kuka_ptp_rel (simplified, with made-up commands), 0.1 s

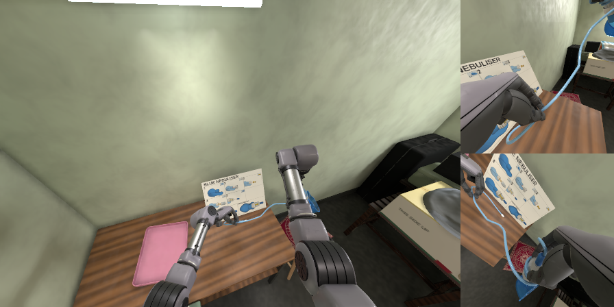R joints 68 -7 36 -12 -91 -26, 694 -245 462, -31 -43 -85, 82 34 -47, 26, tips 15 25 125, 22 65 125, 5 68 126, -12 43 56, -28 40 51. L joints 39 -8 42 45 -51 -23, 646 20 220, -11 -60 -79, -95 30 -10, 0, tips 15 -37 126, 21 -53 126, 5 -51 127, -12 -43 56, -28 -40 51. Torso joints 704. Base. Head 6 40. Camera 245 9 1028, 76 8 -64, 10 -99 0

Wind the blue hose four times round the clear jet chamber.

R: PTP_REL {A1 0.29, A2 0.07, A3 1.56, A4 0.89, A5 3.63, A6 -2.20}
R: GRIP(11.7)
L: PTP_REL {A1 0.89, A2 -0.14, A3 -0.02, A4 0.29, A5 -1.83, A6 2.11}
L: GRIP(0.0)
